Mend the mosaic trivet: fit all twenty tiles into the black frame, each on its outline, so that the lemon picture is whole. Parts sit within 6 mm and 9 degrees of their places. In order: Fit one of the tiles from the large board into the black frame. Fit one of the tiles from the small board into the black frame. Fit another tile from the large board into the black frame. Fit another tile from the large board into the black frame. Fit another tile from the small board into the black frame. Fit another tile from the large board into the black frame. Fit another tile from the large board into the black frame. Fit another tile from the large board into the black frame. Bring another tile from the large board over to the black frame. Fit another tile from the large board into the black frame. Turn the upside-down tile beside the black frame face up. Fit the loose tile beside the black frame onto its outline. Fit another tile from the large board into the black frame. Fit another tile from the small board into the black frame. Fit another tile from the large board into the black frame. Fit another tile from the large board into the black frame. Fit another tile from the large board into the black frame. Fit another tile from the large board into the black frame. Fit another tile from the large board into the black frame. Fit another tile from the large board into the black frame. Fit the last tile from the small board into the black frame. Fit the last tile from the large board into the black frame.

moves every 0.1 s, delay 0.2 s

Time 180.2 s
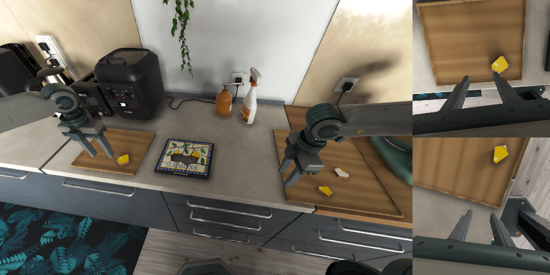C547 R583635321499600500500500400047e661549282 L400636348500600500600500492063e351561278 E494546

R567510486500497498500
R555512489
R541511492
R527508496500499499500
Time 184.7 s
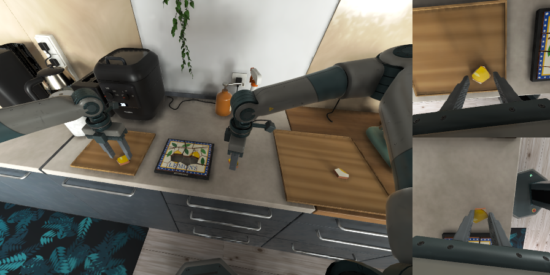C547 R524636340501600500469500405036e605543335 L415641351500600500600500492063e358564288 E494546

R428509520501508501500e430511518
R440511516501507501500
R454511513501505501500
R469509509501504501500
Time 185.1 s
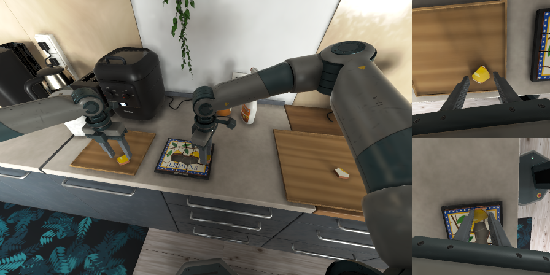C547 R499638346501600499460500408036e580545343 L416640351500600500600500492063e359564288 E494546

R483506506
R493503503
hold
hold
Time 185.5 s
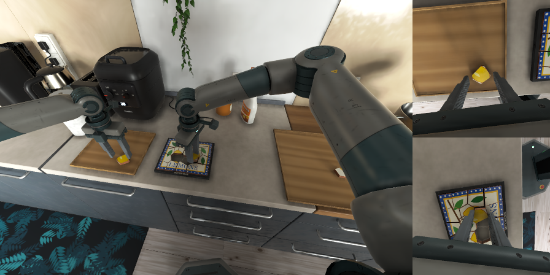C547 R491640349500600500457500410036e572548344 L416640351500600500600500492063e359564288 E494546

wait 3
R502499499
hold
hold
R502503499 L501508499
R502507499 L501515499
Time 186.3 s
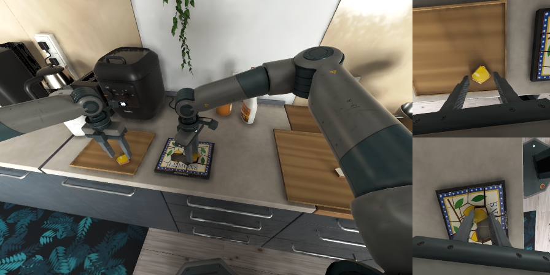C547 R491640349500600500457500410036e572548344 L416640351500600500600500492063e359564288 E494546

R502510499 L501517499
R502510499 L501512500
R502508499
R503505499
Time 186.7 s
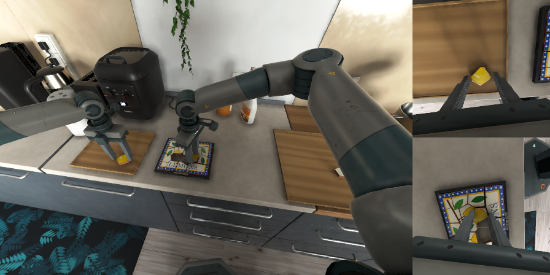C547 R491643349500600500457500410036e572550344 L416645351500600500600500492063e359566288 E494546

hold
hold
hold
L501499499500500500460
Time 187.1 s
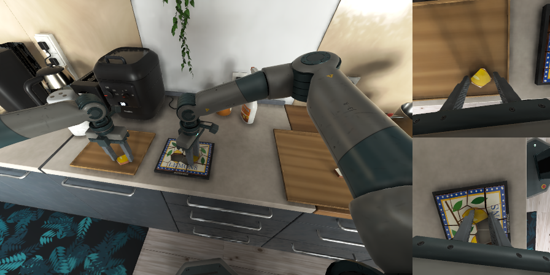C547 R492645349500600500457500410036e572551344 L416646351500600500600500492063e359566288 E494546

L501499499500500500460
L501499499500500500460
L501499499500500500490
L501499499500500500490
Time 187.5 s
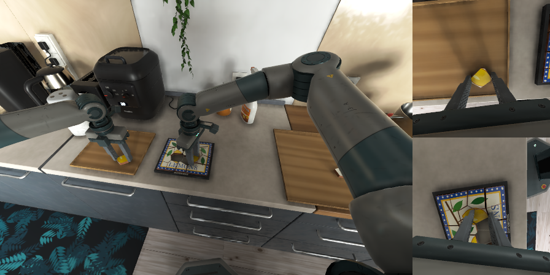C547 R492645349500600500457500410036e572551344 L416646351500600500600500492052e359566288 E494546

L501499499500500500490
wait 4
R501499499500500500510 L502489499e501493502
R502497499500500500505 L503480499500501500500
R504490499 L508472499500503500500
R508483498 L513472499500504500500
R520476497500499500500 L519476499500506500500
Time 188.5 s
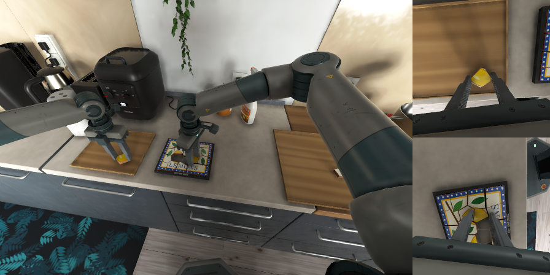C547 R492645349500600500457500410041e573551344 L416642351500600500600500491052e359564288 E494546

R534476496 L524482500500507500500
R552480495500498500500 L527490500500509501500
R565485493500497500504 L530494501500510500500
R576491492500496500500e573492480 L531497500500510500500
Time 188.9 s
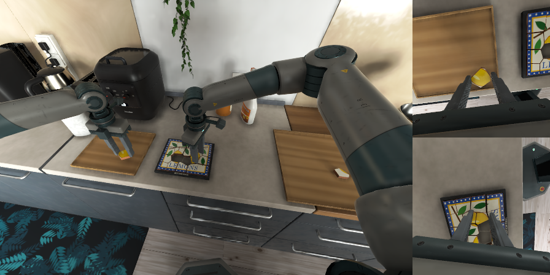C547 R501637348500600500458501409041e583546342 L423636351500600500599500483052e362562292 E494546

R582496491499496500500e576495475 L531498500500510500500e516499520
R584498490499496500500 L530499499500510500500
R584499490499496500504 L530499500500510500500
R584499490500496499500 L530500500500510500500
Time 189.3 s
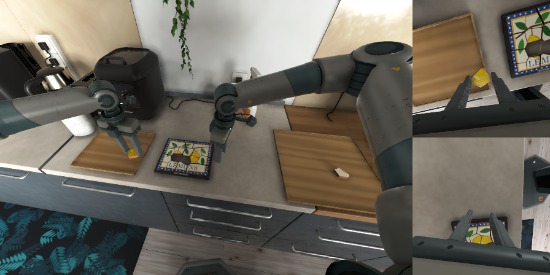C547 R526635346500600500462500407045e607543334 L432635351500600500596500472052e366562298 E494546

R584500490500496499500e571502453 L530500500500510500500
R584499490500495499500 L530499500501510500500
R584499490 L529499500501509500500
R583499490500496499500 L529498500500509500500
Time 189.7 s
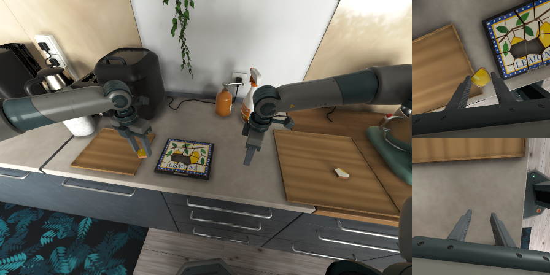C547 R554635343500600500467500406049e632544319 L442635351500600500592500461052e372562304 E494546

R583500490500496499503e556509436 L529499500500510500500
R583500491500495499500e549510435 L529499500500510500500
R583499491500496499500e544511433 L529499500500510499500
R583499491500496499500e538514434 L528499500500510499500e522499516
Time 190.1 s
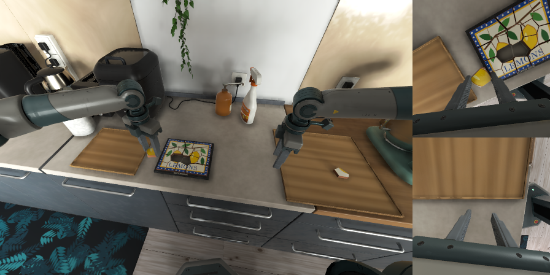C547 R581635340500600501471500404052e652547297 L452635352500600500587500451052e378563309 E494546

R583499491500496499500e532515436 L529499500500510499500
R583500490500496499500 L529500500500510500500
R583502490500496499500 L528503500501509500500
R578505491500496499500 L526506500501509500500
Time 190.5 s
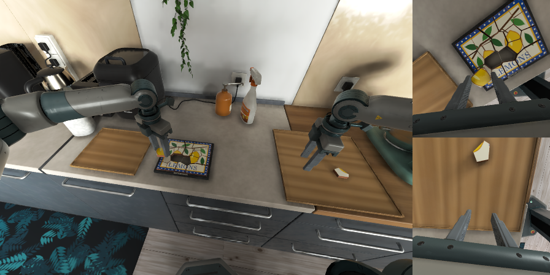C547 R609636338499600500476500403052e664553274 L461636352500600500581500441052e385563315 E494546

R571508492500496499500 L524509500501508500500
R558511493500497499500 L520511500500507500500
R546511495500498499500 L516512500500506500500
R531509496 L510510499
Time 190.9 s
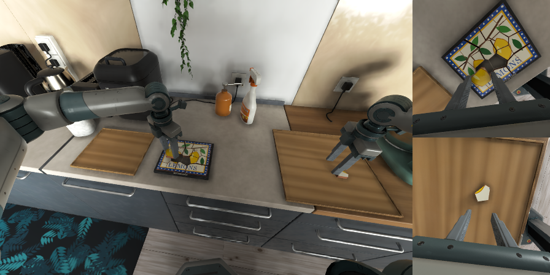C547 R633638335499600500480500402052e668558258 L470638353500600500575501434052e392565319 E494546

R519505497500499499500 L505507499
R508502498 L502503499500501499500
hold
hold
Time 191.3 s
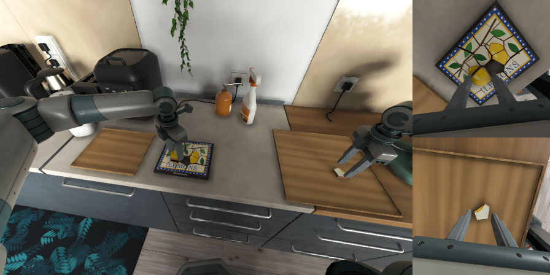C547 R642641335500600500482500402052e669559255 L472641353500600500572500431052e394567320 E494546

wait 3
R498498499 L498499498
R497498499 L497499498
hold
L498499499
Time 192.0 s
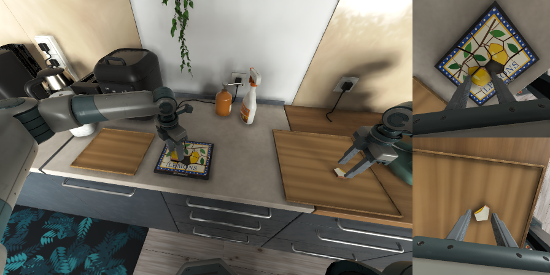C547 R642641335500600500482500402052e669559255 L473641353500600500572500431052e394567320 E494546

hold
hold
R499507498 L499503499
R498514498 L499506499
R498516498 L499510499
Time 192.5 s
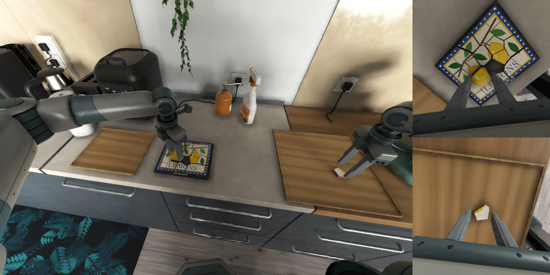C547 R641641335500600500482500402052e669559255 L472641353500600500572500431052e394567320 E494546

R499512499 L499509499
L499507499
L499504499
hold
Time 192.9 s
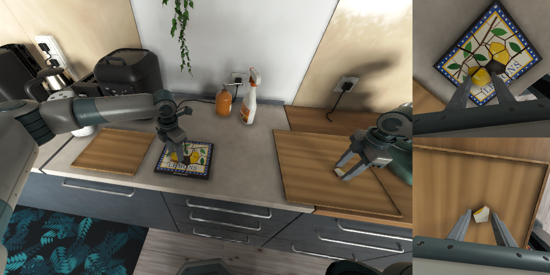C547 R641646334500600500481500402052e669559256 L472645353500600500572500431052e394569319 E494546

hold
hold
R499499499500500500460
R499499499500500500460
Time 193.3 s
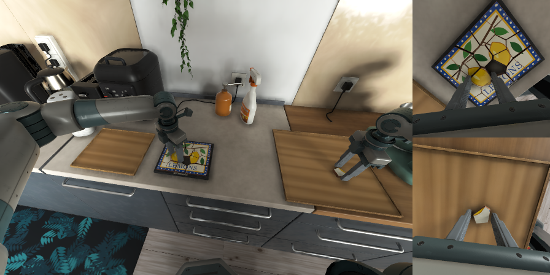C547 R641647334500600500482500402052e669559256 L472645353500600500572500431052e394569319 E494546

R499499499500500500460
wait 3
R497489499 L499499499500500500510
R492480499500501500500 L499498499500500500505
R479472501500502500500 L497491498
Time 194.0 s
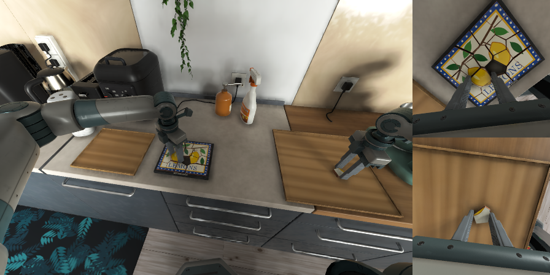C547 R641647334500600500482500402040e669559256 L472645353500600500572500431052e394569319 E494546

R464471502500503500500 L494482498
R446476504500504500500 L483476496
R431482505500504500500e490486541 L470475495500500500506e476483489
R420490506500505500500 L455480493e465483480
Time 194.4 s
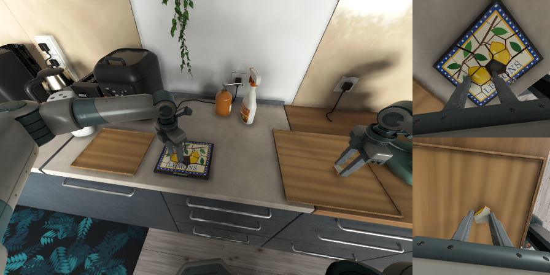C547 R634639335500600500479500402040e668557259 L471642353500600500572500431057e392567319 E494546

R415494507500506500500 L443484491500500500506e457488472
R413497507500506500500 L434482490e453488466
R412499506500506501500 L431477489500500500505
R411499506500506501500 L432473489
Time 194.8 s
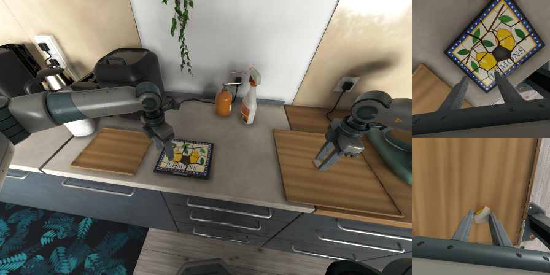C547 R609635338501600500473500404040e662551278 L457636351500600500572500431069e379562310 E494546

R411499507500506501500 L438472489500500500506
R411499507500506501500 L448475491
R411499507500506501500e440490571 L459480493
R412499507500506501500e434490567 L472486496
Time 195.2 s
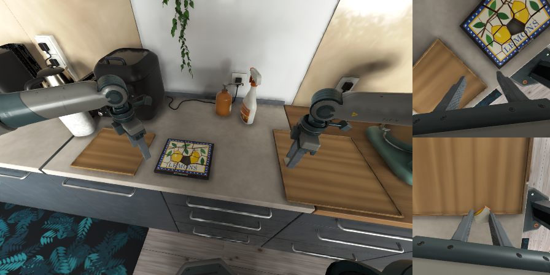C547 R580635340501600500467500406040e648547302 L436628348500600500572500431080e364557297 E494546

R412499507500507501500e428491563 L483492497
R412499507500507501500 L492496498
R412499507501506501500
R412499507501506501500
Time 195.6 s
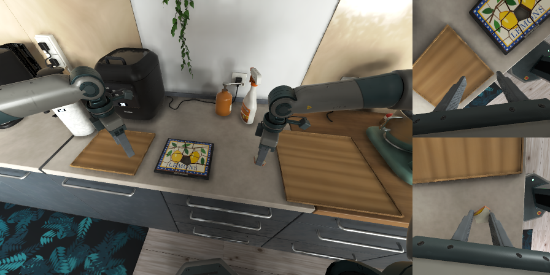C547 R551635343501600499460500408040e626543324 L427623347500600500572500431080e361556292 E494546

R412499507501506501500e417501539
R412500507500506501500e415503533
R413502507501506501500e415505527
R418506506501506501500e421508520
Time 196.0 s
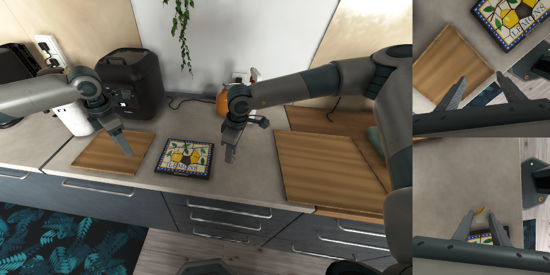C547 R522635346501600500453500412040e599543338 L426623346500600500572500431080e361556291 E494546

R426509505501505501500
R439511505501504501500
R452511504501503501500
R469509503
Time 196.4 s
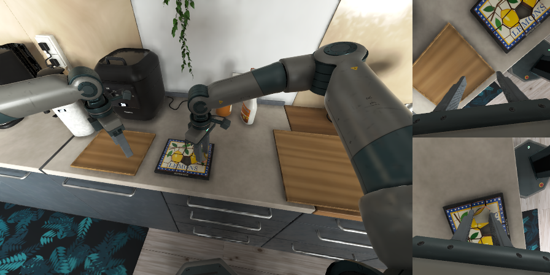C547 R495638348501600500448500415040e574546343 L426623346500600500572500431080e361556291 E494546

R482506502500502501500
R493503501
hold
hold
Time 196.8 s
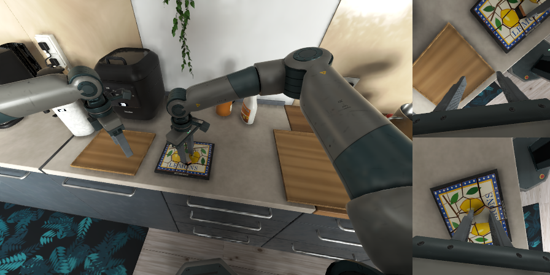C547 R484641349500600500446500416040e566549344 L426623346500600500572500431080e361556292 E494546

hold
R501499499
hold
R502499499 L502499499
R503499499 L503499499
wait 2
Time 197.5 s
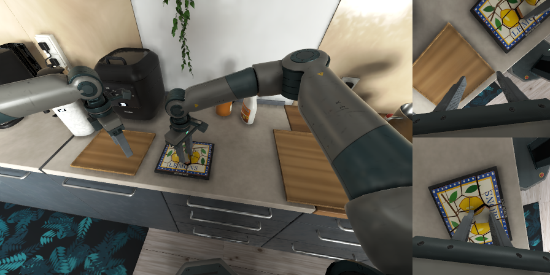C547 R484641349500600500445500416040e566549344 L426623346500600500572500431080e361556292 E494546

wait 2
R501503499501499500500
R501507499
R501510499
R501510499
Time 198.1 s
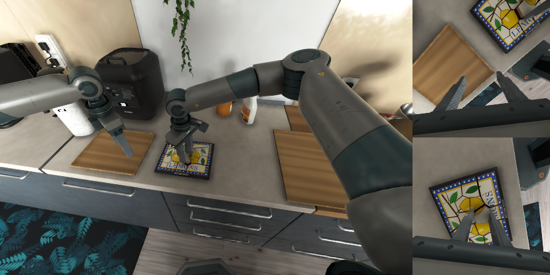C547 R484642350500600500446500416040e566550344 L427623346500600500572500431080e361556292 E494546

R500507499
R500504499
hold
R501500499
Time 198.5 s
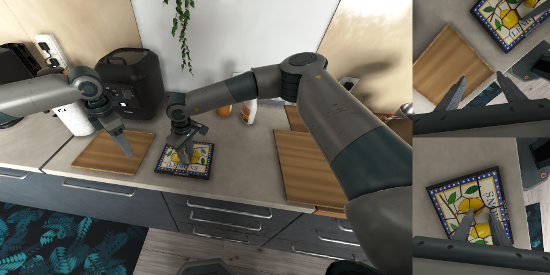C547 R484645349500600500446500416040e565552344 L427623346500600500572500431080e361556292 E494546

hold
hold
R501499499500500500510
R501499499500500500506
hold
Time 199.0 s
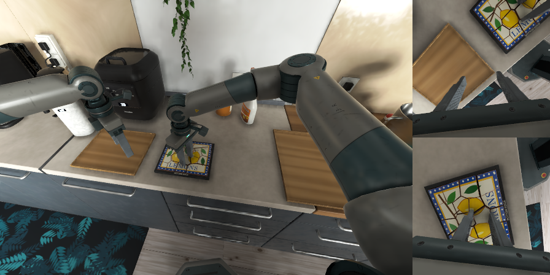C547 R484645349500600500446500416040e565552344 L427623346500600500572500431080e361556292 E494546

hold
R501494499
R502483499
R504473499
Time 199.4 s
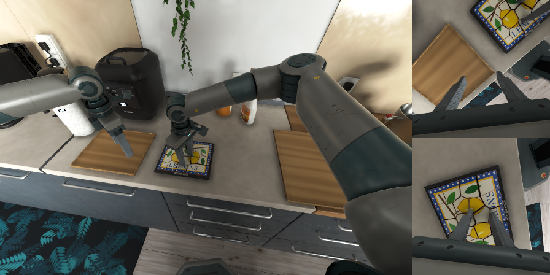C547 R484645349500600500446500416046e565552344 L427623346500600500572500431080e361556292 E494546

R507468499
R510466498500500500527
R514465498
R516459499500500500540e516475496
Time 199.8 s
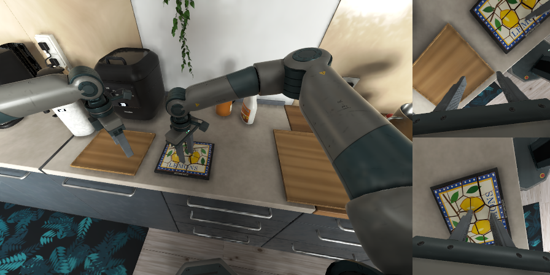C547 R485637349500600501446500416046e568546344 L427623346500600500572500431080e361556292 E494546

R516453499500500500528e518470494
R515452499499500500534
R513457498
R510467498 L501498499
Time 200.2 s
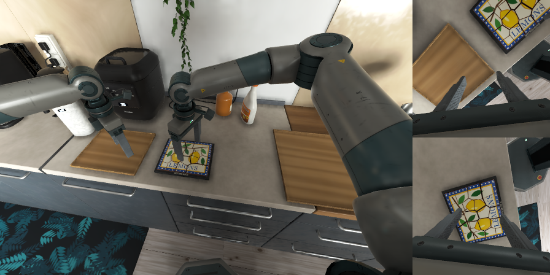C547 R490624349500600501446501416115e573536342 L427623346500600500572500431080e361556292 E494546

R507479499
R504488499
hold
hold
